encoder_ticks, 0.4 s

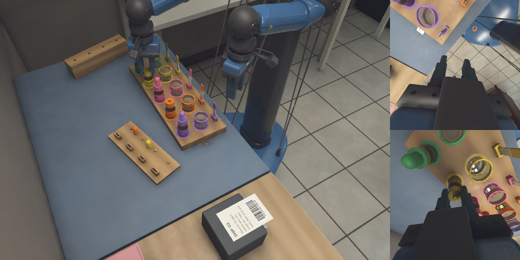R joints -28 6 93 0 -99 147, 424 -32 88, 0 0 -100, -87 49 0, 27. L joints 8 -28 133 0 -105 -69, 257 239 145, 1 0 -100, -88 -48 0, 35. Torso joints 833. Base. Camera 695 777 792, -31 -55 -77, -87 49 0
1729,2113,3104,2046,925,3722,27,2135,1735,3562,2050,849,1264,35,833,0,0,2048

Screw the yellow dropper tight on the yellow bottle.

1730,2111,3084,2046,947,3727,14,2134,1741,3559,2050,843,1265,35,831,0,0,2048
